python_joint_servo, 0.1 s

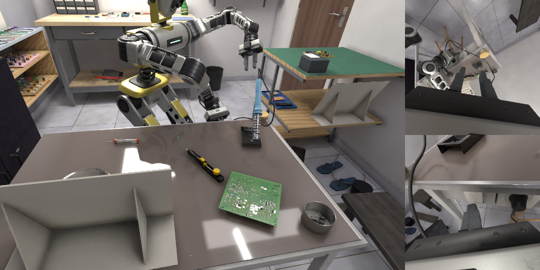R joints 85 0 -133 101 -143 98 149, 452 -78 654, 76 -39 -51, -46 -89 -1, 0. L joints 128 68 -125 119 -61 42 118, 437 168 893, 33 -63 -71, 90 -2 44, 32. Torso joints 240. Base. Camera 799 -901 1242, -41 71 -57, 85 52 3
right.servo_j([1.484, -0.008, -2.327, 1.757, -2.497, 1.705, 2.593])
right.gripper.move(0.000)
left.servo_j([2.240, 1.193, -2.180, 2.084, -1.065, 0.733, 2.057])
left.gripper.move(0.032)
torso.move(0.240)
base.move(0.000, 0.000, 0.000)

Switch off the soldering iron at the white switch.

right.servo_j([1.486, -0.023, -2.306, 1.791, -2.479, 1.751, 2.606])
left.servo_j([2.240, 1.195, -2.180, 2.085, -1.065, 0.733, 2.057])
